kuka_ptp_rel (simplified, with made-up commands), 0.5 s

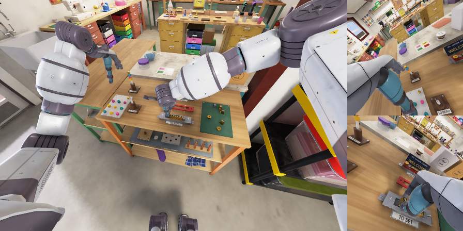R joints 118 15 -125 108 -124 68 -60, 645 63 903, -9 3 -100, 97 -22 -9, 4, tips 22 40 153, 24 74 155, 9 56 79. L joints 57 38 -10 103 38 -96 16, 763 381 1098, 0 0 -100, -100 0 0, 119, tips 21 13 152, 30 -130 154, 6 -130 154. Torso joints 512. Base. Camera 169 4 1477, 62 4 -79, 6 -100 0

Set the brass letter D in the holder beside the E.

R: PTP_REL {A1 -0.83, A2 -0.25, A3 -0.27, A4 -0.72, A5 -0.46, A6 -0.22, A7 0.23}
R: GRIP(0.0)
